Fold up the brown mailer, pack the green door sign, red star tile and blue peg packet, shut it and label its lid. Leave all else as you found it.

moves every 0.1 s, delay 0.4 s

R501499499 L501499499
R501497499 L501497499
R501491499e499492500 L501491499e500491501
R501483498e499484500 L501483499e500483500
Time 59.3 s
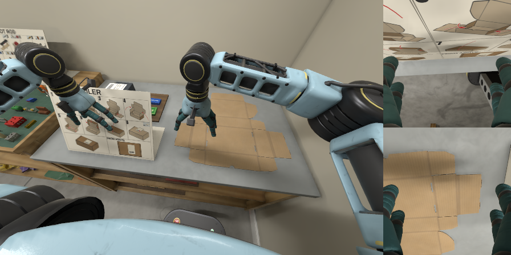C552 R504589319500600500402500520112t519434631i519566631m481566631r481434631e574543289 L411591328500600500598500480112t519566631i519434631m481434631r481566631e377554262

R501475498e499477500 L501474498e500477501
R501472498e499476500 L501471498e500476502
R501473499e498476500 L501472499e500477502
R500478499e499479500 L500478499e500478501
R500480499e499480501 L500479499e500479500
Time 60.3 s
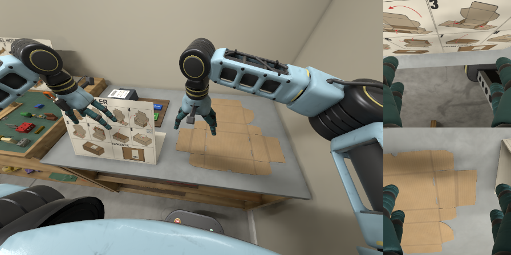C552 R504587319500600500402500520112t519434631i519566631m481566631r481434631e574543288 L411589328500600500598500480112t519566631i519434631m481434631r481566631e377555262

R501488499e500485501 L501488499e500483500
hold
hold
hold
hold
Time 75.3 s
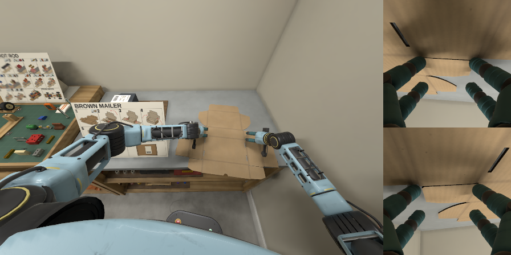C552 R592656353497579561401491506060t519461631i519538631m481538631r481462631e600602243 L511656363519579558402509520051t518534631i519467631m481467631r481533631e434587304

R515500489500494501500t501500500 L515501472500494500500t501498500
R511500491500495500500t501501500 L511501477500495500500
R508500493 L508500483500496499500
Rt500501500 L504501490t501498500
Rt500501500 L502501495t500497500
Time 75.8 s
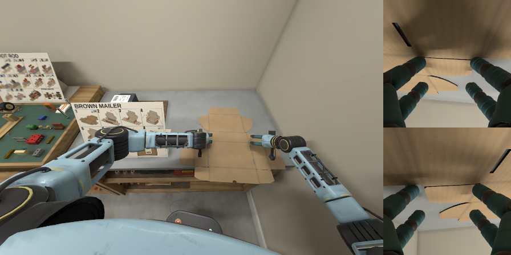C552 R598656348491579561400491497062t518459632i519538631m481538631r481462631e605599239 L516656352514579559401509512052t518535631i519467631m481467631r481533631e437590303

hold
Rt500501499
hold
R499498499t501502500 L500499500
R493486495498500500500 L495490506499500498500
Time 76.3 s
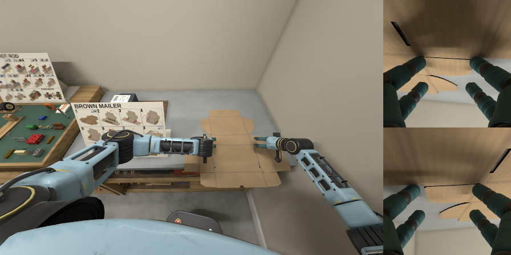C552 R601656345489579560401491493061t518461631i519538631m481538631r481462631e607598237 L519656345511579560401509507051t519534631i519467631m481467631r481533631e440593301

R486474488496501499500 L490481513499500496500t501497500
R474476475494502498500 L490480520496499490500
R465486462492502497500t499499500 L492484524494497485500t500501500
R459496454491501497500 L496490526492496481500e483492502
R458500452490501497500 L498493526491496480500
R457501452490501498500 L499495525491497480500
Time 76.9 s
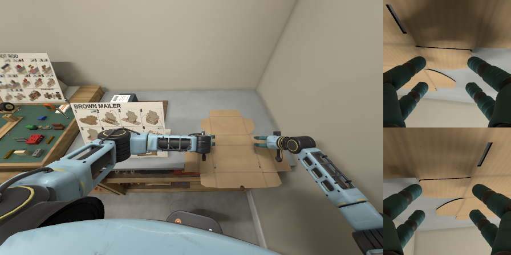C552 R598651343490581558401492494059t519463631i519538631m481538631r481462631e608597235 L517653347513580559401512506049t519531631i519467631m481467631r481533631e437591302

R457501451490502497500 L499495525491497480500
R457500451490502497500 L499495524491497479500
R458502452490501497500 L499495524491496479500
R462513457491501498500 L499496524492496479500
R468523464493501498500 L500498524492496480500
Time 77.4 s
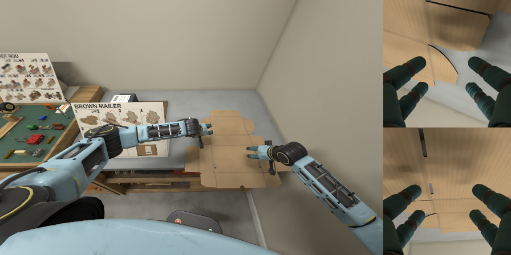C552 R581650323495588547400496498059t518462631i519538631m481538631r481462631e611595227 L517649359533580549408539498050t519533631i519467631m481467631r481533631e430588303

R479524477 L500507521493497483500
R490518489 L500515516495498487500
R497512496 L500515509497499492500
R499510498 L500508503499499496500
R499510499
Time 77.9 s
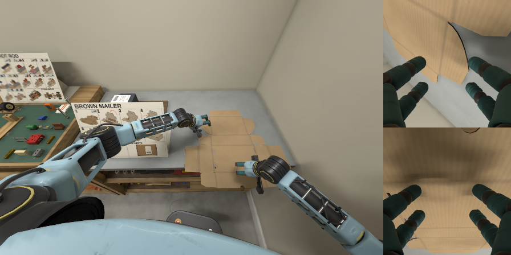C552 R565655304500594535400500500060t518462631i519538631m481538631r481462631e609598222 L518648370554573541425564485050t519533631i519467631m481467631r481533631e429588302

R500510499 L501500499
R500507499e496505499 L508499500501502498500
Rt501501500 L517498500502504496500
L523495501503505495500
L524493500504505495500
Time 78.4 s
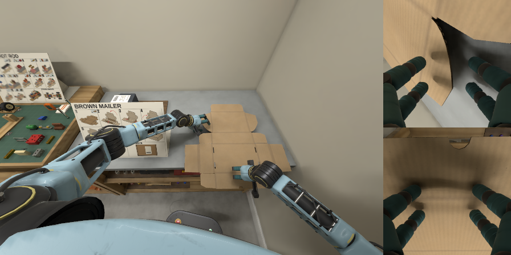C552 R563661303500594534400500500060t518462631i519538631m481538631r481462631e607601221 L519652373561569539432571481050t519533631i519467631m481467631r481533631e432590302

L522492500506507498500
L519492498509510501500
Ri500500501 L516492497511511503500
R499498501501500500500 L512494497512511504500
R497487507507500500500 L508496497508508503500
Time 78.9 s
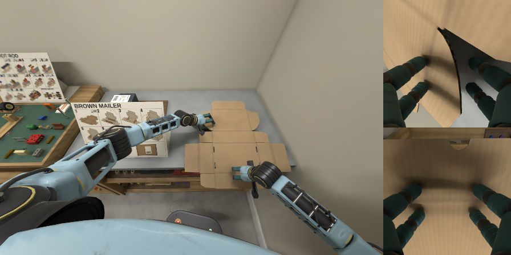C552 R564662302500594534400500500060t519462631i519538631m481538631r481462631e606601221 L527650374567564538435575488050t519533631i519467631m481467631r481533631e437591302

R494475515514500500500t499500500
R490474520519500500500
R488482522521500500500i500500499
R486491522522500500500
R485496523522500500500
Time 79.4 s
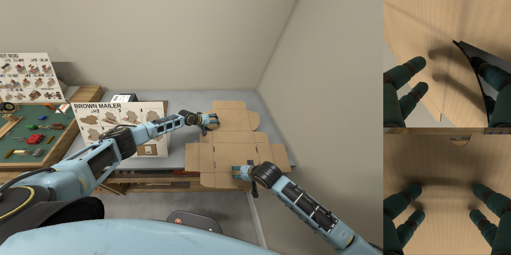C552 R563659304500592538400500500059t519462631i519538632m481538631r481462631e606601220 L533647373570562537432572509050t519533631i519467631m481467631r481533631e441590303

R485499523522500500500
R485501521521500500500
R489503514515500500500
R494506505509499500500
R498508500
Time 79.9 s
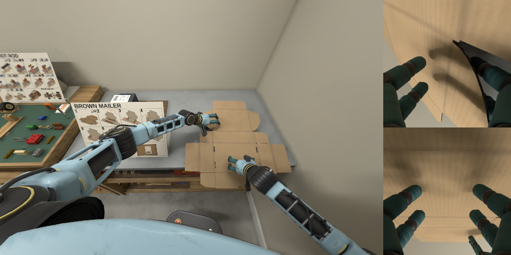C552 R558653315500576565400500500059t518462631i519538631m481538631r481462631e604603218 L533647373570561536432572509050t519533631i519467631m481467631r481533631e441590303

R499509499503500500500
R499510499
R500511498502500500500 Lr500500499
R500510498t501500500i500500501
hold
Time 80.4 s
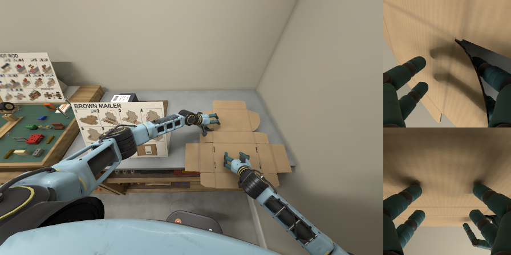C552 R555654320500563578400500500059t518462631i519538631m481538631r481462631e598608216 L533647373570561536432572509050t519533631i519467631m481467631r481533631e441590303

hold
Rt502500500i500501501
hold
L500498500501501501500t499499499
Rt502501501 L500494496505505503500r500499501
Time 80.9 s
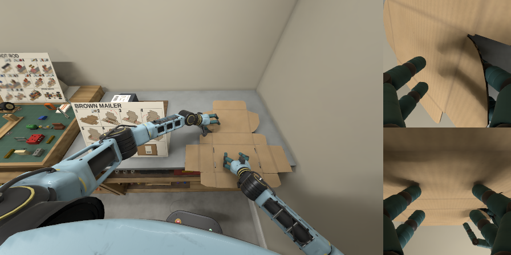C552 R555656321499561580400499500059t518462631i519537631m481538631r481462631e597608215 L533648373570561536432573509051t519533631i519467631m481467631r481534630e442591303

Ri500502501 L500490492510510506500
L500487489513514508500e487490505
L500487488514515509500
L500487488514515508500
Rt502501500 L500487487514515508500t501499500r500498500
L500488487514516508500
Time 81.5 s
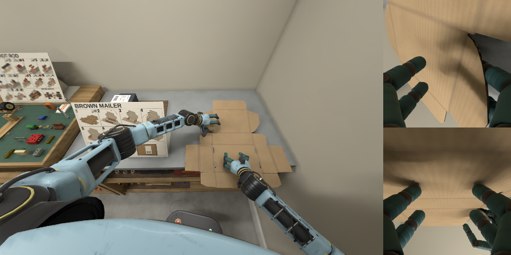C552 R555656321499561580400499499059t518462631i519538631m481538631r481462631e597608215 L533646372570561536431570517051t518534631i519467631m481467631r481534631e440590303

L500488486514516508500r500496500
L500489485514516508500
Rt503501500i500503501 L499489484515516507500r500494499
L500490483515516507500r500493499
L499490482515516507500r500492499
